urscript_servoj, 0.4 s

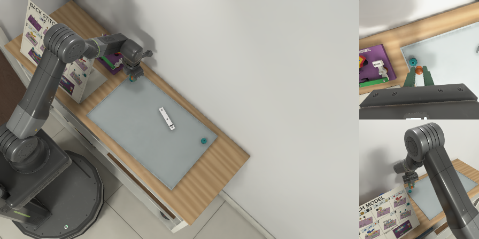R joints -4 56 72 0 52 14, 645 -26 919, 0 0 -100, -17 -98 0, 19. Torso joints 539. Base. Camera 96 -619 2376, 35 18 -92, 67 -73 11
servoj([-0.0681, 0.9693, 1.2611, -0.0008, 0.9136, 0.2436])
rq_move(211)
set_torso([0.539])
set_base([0.000, 0.000, 0.0000])

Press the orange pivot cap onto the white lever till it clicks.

servoj([-0.2143, 0.9798, 1.2075, 0.0015, 0.9549, 0.2858])
rq_move(255)
set_base([0.000, 0.000, 0.0002])
